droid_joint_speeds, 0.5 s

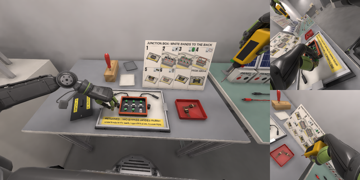R joints 119 70 -78 90 99 -92 5, 454 -378 331, 0 0 -100, 94 34 0, 36, tips 16 21 124, 21 72 126, 3 72 125, -12 67 122, -28 67 109. L joints 77 69 -84 122 117 -50 -49, 351 145 56, 1 -19 -98, -1 98 -19, 3, tips 14 -38 124, 25 -55 126, 6 -56 125, -10 -42 56, -22 -42 51. Torso joints 395. Base. Head 4 48. Camera 100 5 482, 66 4 -75, 7 -100 0

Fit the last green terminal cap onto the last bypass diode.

[0.01, -0.01, 0.01, -0.01, 0.00, -0.02, 0.00, 0.78, 0.003, 0.000, 0.002, 0.000, 0.000, 0.000, 0.000, 0.000, 0.000, 0.000, 0.000, 0.000, 0.000, 0.000, 0.000, 0.25, -0.75, -0.23, -0.05, -0.62, 0.26, 0.95, 1.00, 0.000, 0.000, 0.000, 0.000, 0.000, 0.000, 0.000, 0.000, 0.000, 0.000, 0.000, 0.000, 0.000, 0.000, 0.000, -0.006, 0.000, 0.000, 0.000, 0.00, 0.00]
